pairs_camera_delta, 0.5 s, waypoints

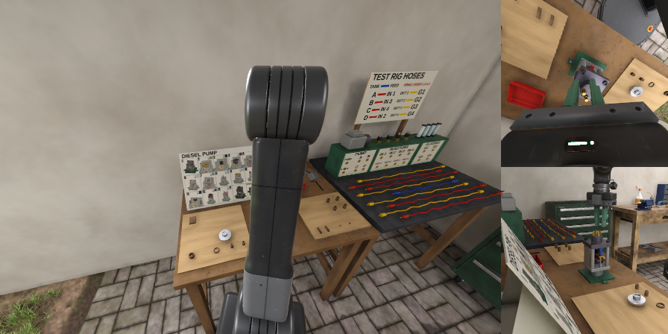R 155 115 719, 0 84 55, -69 40 -61, 20. Base. Camera 700, 0 -84 -55

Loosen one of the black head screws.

position x=+4 y=+28 z=+16 rotation rx=-0.1 ry=+24.4 rz=+16.1 | base forward=+0 left=+0 turn_left=+0.0
